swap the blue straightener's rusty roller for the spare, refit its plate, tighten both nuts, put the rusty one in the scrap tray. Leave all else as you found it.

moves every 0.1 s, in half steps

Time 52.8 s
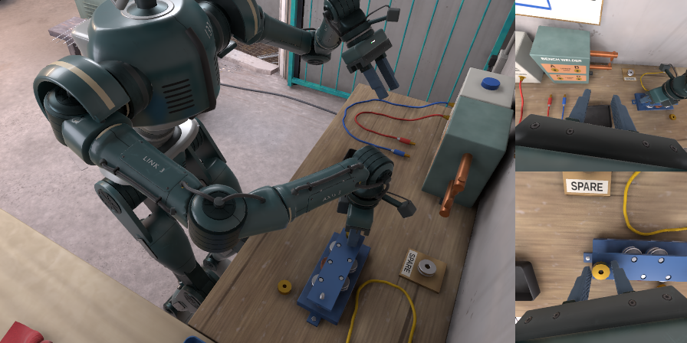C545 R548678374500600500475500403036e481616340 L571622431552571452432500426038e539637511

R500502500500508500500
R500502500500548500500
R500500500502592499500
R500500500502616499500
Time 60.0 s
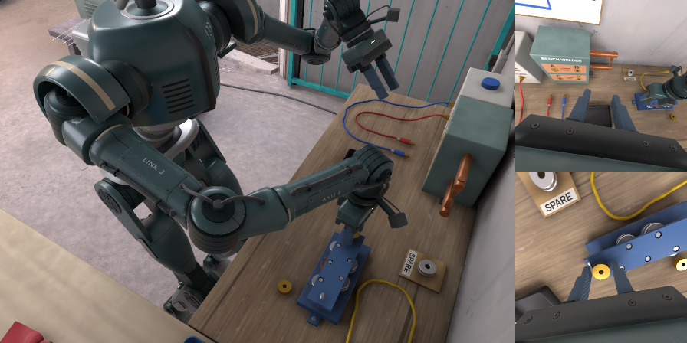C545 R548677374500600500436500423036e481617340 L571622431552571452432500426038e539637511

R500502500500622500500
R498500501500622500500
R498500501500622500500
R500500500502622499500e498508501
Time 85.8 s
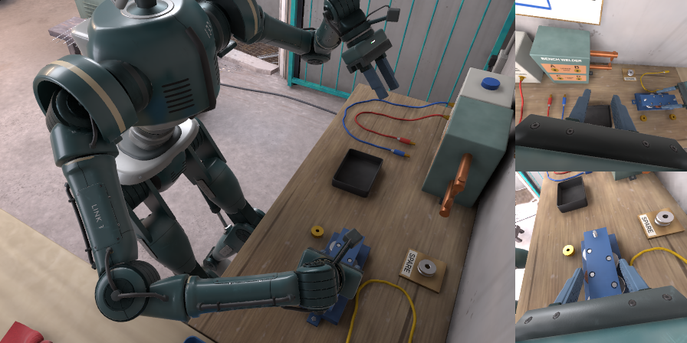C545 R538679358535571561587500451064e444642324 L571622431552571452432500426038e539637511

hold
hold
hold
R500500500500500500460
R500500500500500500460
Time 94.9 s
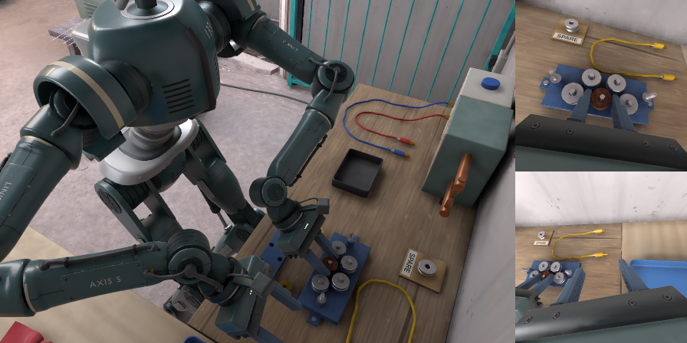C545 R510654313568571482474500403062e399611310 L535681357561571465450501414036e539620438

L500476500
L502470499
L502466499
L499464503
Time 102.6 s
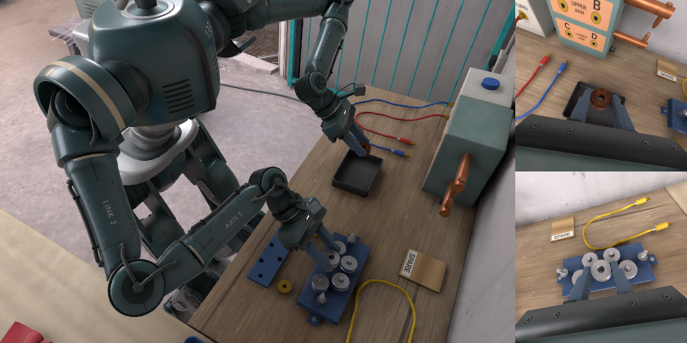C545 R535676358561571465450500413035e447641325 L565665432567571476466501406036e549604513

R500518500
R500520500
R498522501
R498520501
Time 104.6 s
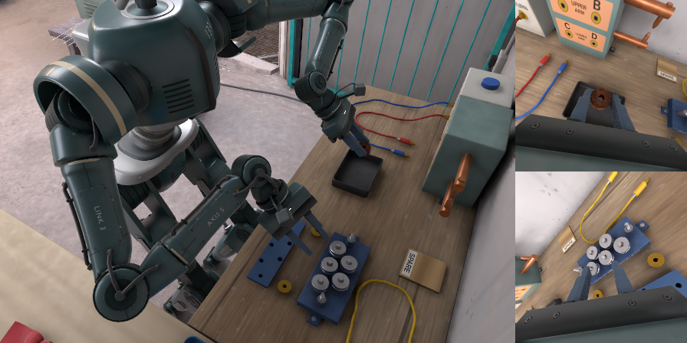C545 R526668363561576477426544449037e440646326 L565665432567571476466501406036e549604513

R482488503581568483500
R482488503579570487500
R482488503579570491500
R482490503580570496500
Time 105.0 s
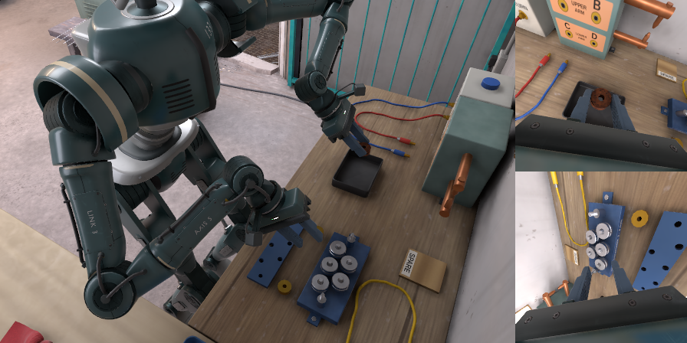C545 R523666363560579490421561512037e433654331 L565665432567571476466501406036e549604513

R481492504579572499500e475546549
R481496504577572503500
R479498505578572507500 L500500500
R481500504577574513500
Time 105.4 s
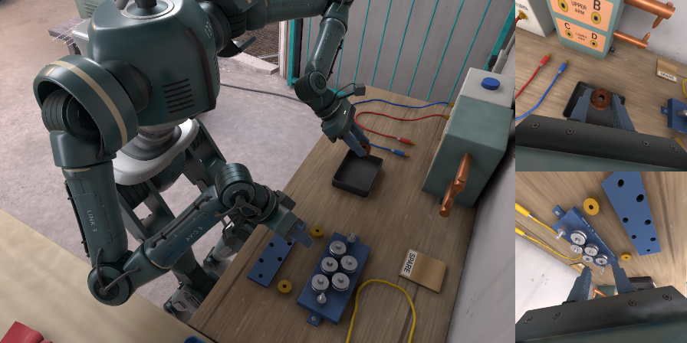C545 R518664364557582508450527582037e429663342 L565665432567571476466501406036e549604513

R481502504575574516500
R481506504574574519500
R482506505574572522500
R482508505571572526500e494510519
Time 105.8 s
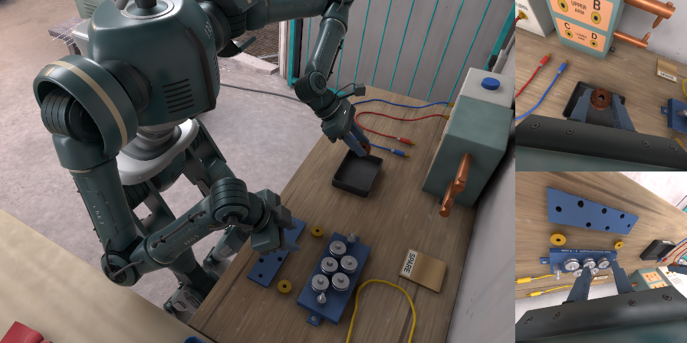C545 R514665365553581523500473596037e429670355 L565665431567571476466501406036e549604513

R482508505570572532500e482494481
R481510504568572535500e477490470
R482510505568572538500e478492479
R480512506568572543500e479494483
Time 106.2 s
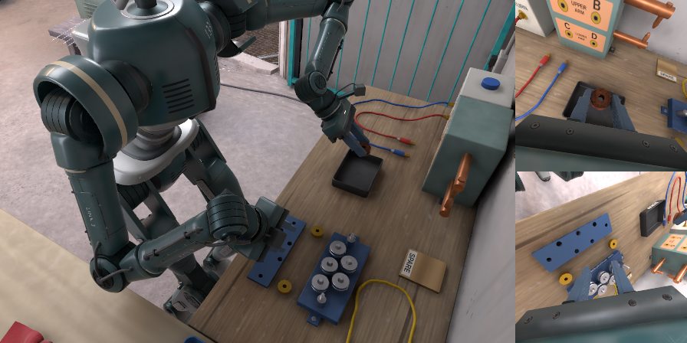C545 R510668366548580537555440559037e425669351 L565665432567571476466501406036e549604513

R481512504566572547500e480494485
R481512504564570551500e482496488
R479512505562570554500e482496491
R480512506560568556500e482494488
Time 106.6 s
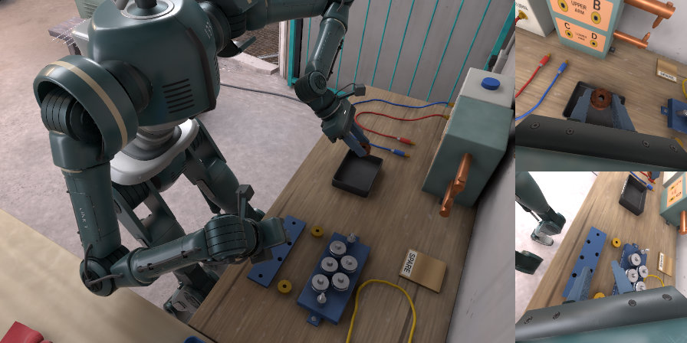C545 R506670367541576550589455495037e421668349 L565665431567571476466501406036e549604513

R483512504558566559500e485494489
R485520503550558555500e486494490
R489534502538544544500e484502501
R492534503524526527500e488506511
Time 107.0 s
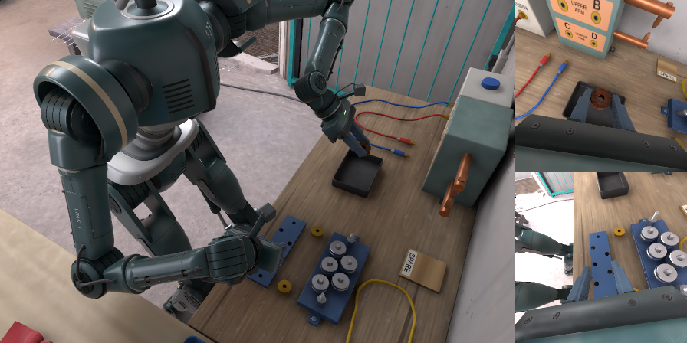C545 R503675368535571561588497452037e417667347 L565665431567571476466501406036e549604513

R497518502511510512500
hold
hold
hold
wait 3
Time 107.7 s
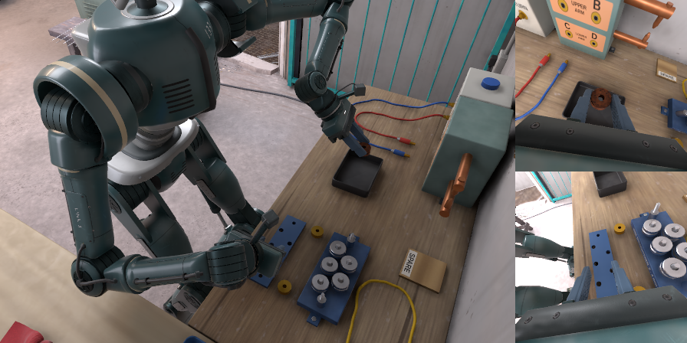C545 R503677368535571562587500451037e417668348 L565665432567571476466501406036e549604513

R500500500500500500527
hold
hold
hold
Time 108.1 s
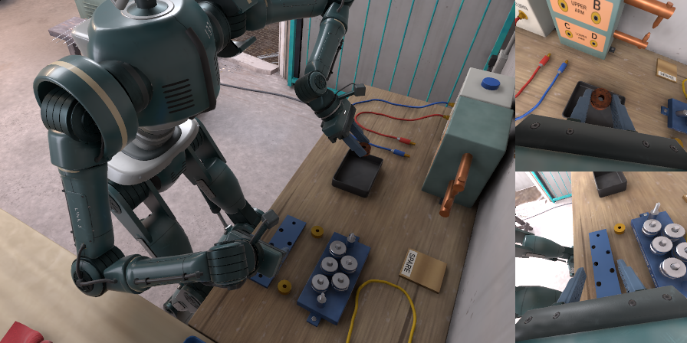C545 R503677368535571562587500450058e417668348 L565665431567571476466501406036e549604513

hold
hold
R503512505
R511530516
R517544527
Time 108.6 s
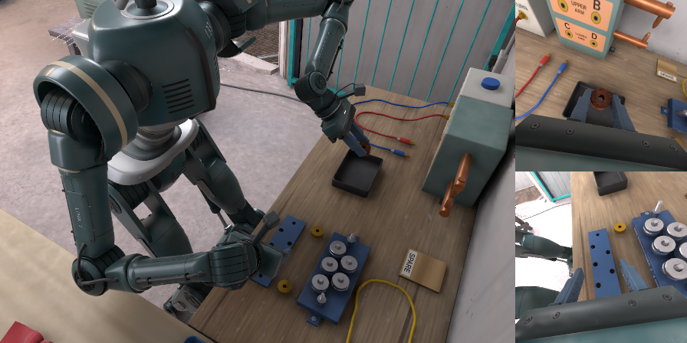C545 R504679369535571562587500451064e417669350 L565665431567571476466501406036e549604513

R519546531499502498500
R515540526
R511532519
R506522513
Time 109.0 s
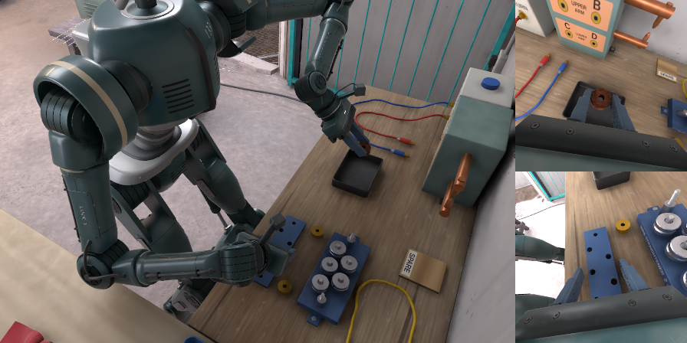C545 R507688375536571561587500450064e417671354 L565665431567571476466501406036e549604513

hold
R500502500
hold
hold
R499500498498500501460
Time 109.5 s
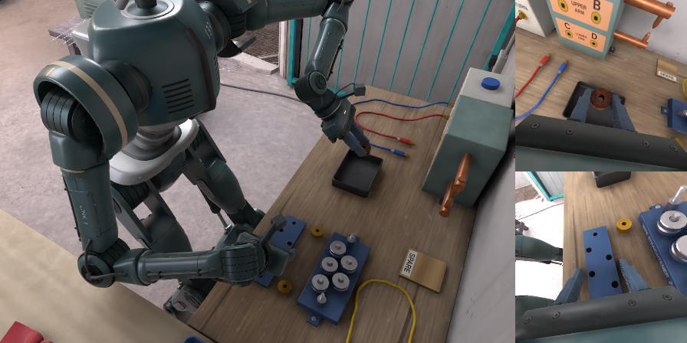C545 R508689375536571561586500450064e417671355 L565665432567571476466501406036e549604513

R500500500498500501460
R500500500500500500460
R502500499500500500460
R500500500500500500490
R500500500500500500490
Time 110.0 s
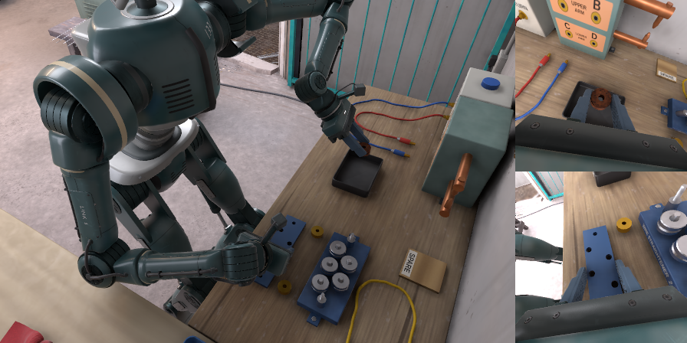C545 R508689375535571561587500450052e417671355 L565665431567571476466501406036e549604513

R500486500500500500490
R500462500
R508432497
R516410491502500499500
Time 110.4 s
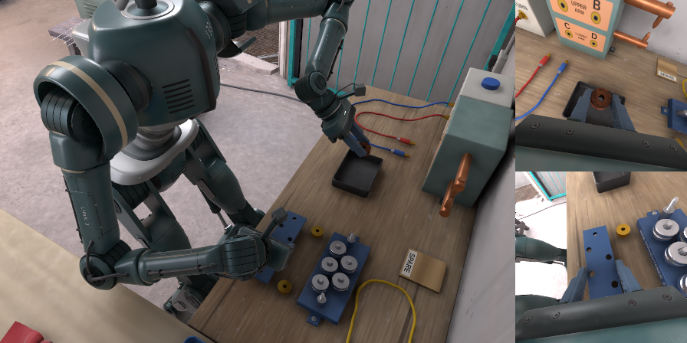C545 R508685375535572560586500450052e420670353 L565665431567571476466501406036e549604513

R537420479
R567452463
R577484457
R568494461
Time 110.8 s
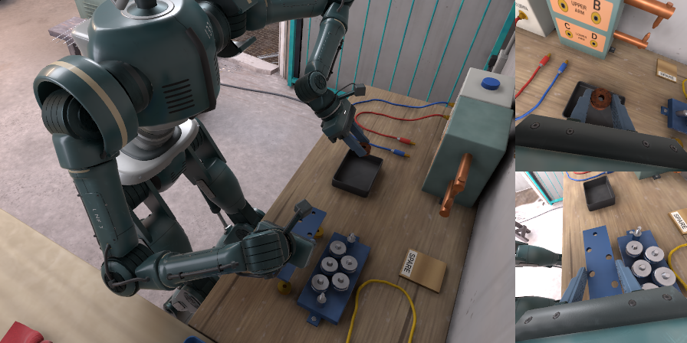C545 R520672369535571561587500450052e434666347 L565665431567571476466501406036e549604513

R543498475
R521498488
hold
hold
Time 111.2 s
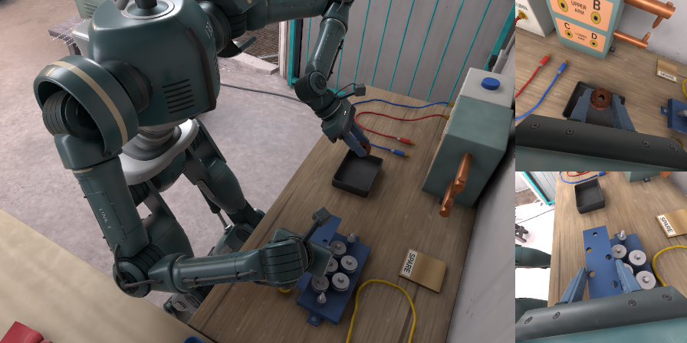C545 R525672365535571561587500450052e439664346 L565665431567571476466501406036e549604513

hold
hold
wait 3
R515496490
R532496480
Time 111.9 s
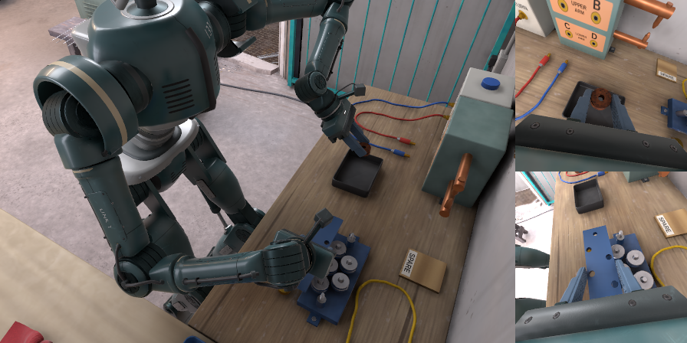C545 R527672364535571561587500450052e440663346 L565665431567571476466501406036e549604513

R543496475
R545498474
R542498476
R537498479
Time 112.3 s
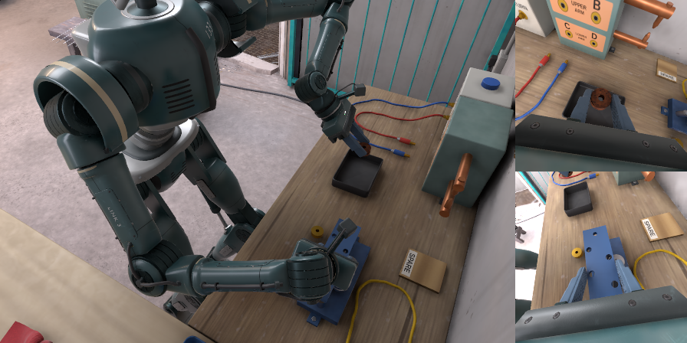C545 R536673359535571561587500450052e448659344 L565665431567571476466501406036e549604513

R523500487
R508504494
R498506501
R499504503
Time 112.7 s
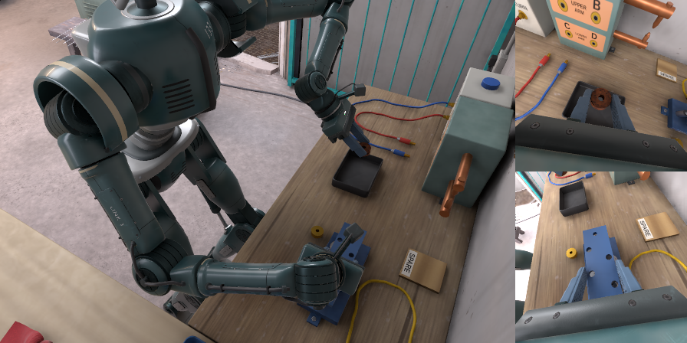C545 R538674358535571561586500450052e450658344 L565665431567571476466501406036e549604513

hold
R501498497
hold
R497498495
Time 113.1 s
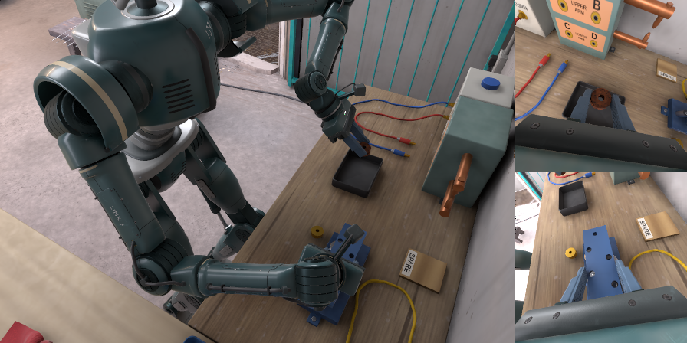C545 R539674357535571561586500450052e451658344 L565665431567571476466501406036e549604513

R494498499
R495498503
hold
R501498502
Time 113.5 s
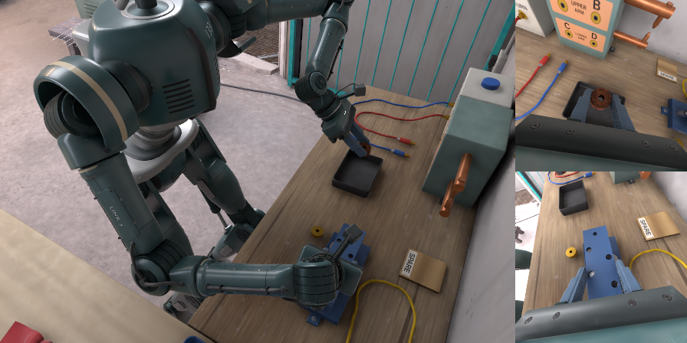C545 R538675358535571561586500450052e450658344 L565665431567571476466501406036e549604513

R501500502
R500502500
R499502498
hold
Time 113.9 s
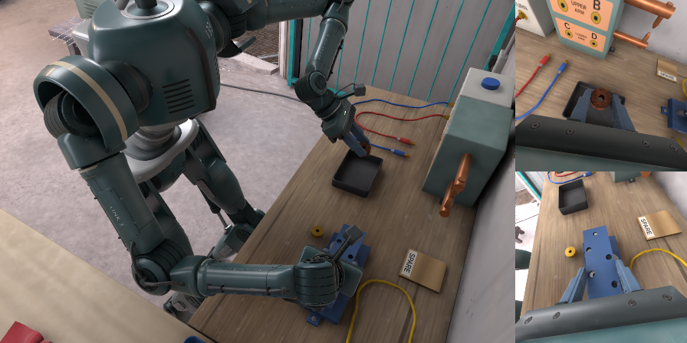C545 R538676358535571561587500450052e450658344 L565665431567571476466501406036e549604513

hold
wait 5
R498504501
R498514501
R500518500
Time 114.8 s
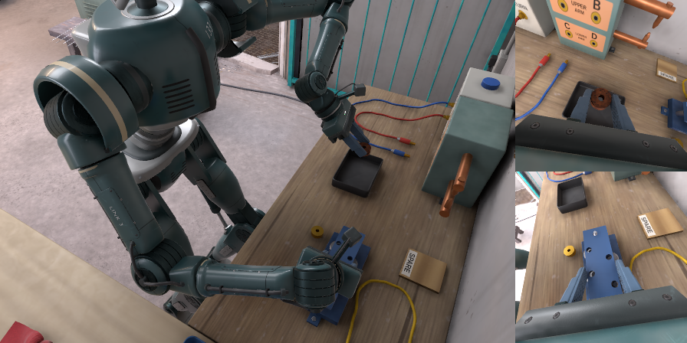C545 R538678358535571561586500450052e449659345 L565665431567571476466501406036e549604513

R500512500
hold
R497500499
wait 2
R498502501500500500510
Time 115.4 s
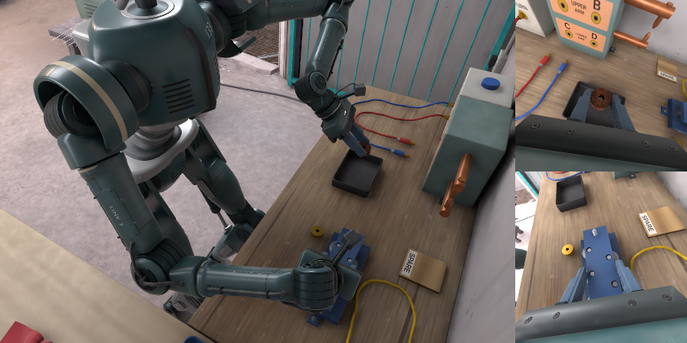C545 R538679358536571561587500450052e449659345 L565665431567571476466501406036e549604513

R500502500500500500508
hold
hold
R500490500495492493500
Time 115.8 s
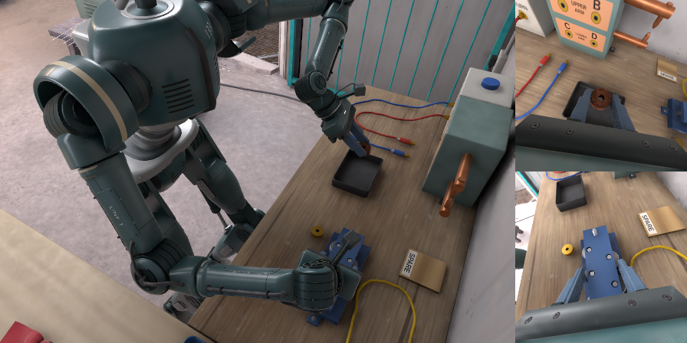C545 R538679358536571561587500450060e449659345 L565665431567571476466501406036e549604513

R498472501487480485500
R499462498472458471500
R498464497459436458500
R497470495450420449500
